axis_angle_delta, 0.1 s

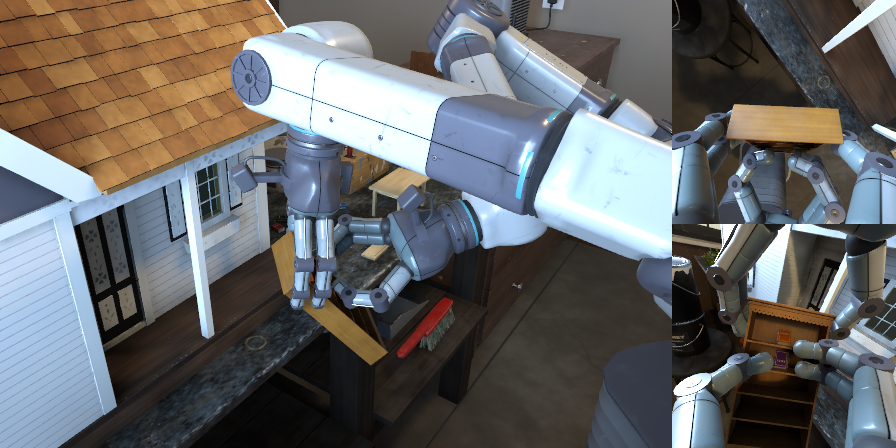R 633 -80 161, 95 6 -30, 15 -95 26, 19, tips 0 -19 129, 12 17 130, -12 18 130. L 663 -77 176, 12 0 -99, 7 -100 0, 83, tips 0 52 145, 12 -49 147, -12 -49 146. Camera 712 494 561, -13 -86 -49, -99 15 0

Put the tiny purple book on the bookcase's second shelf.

right position: -1.3 -0.6 1.1; rotation: -0.84 -0.53 -0.13 0.1; gripper: 1.9; thumb: 0.0 0.0 0.0; index: 0.0 -0.1 0.0; middle: 0.0 0.0 0.0
left position: 0.1 0.0 0.0; rotation: -0.02 -0.40 -0.92 0.5; gripper: 6.9; thumb: 0.0 -1.2 0.0; index: 0.0 1.1 0.0; middle: 0.0 1.1 0.0
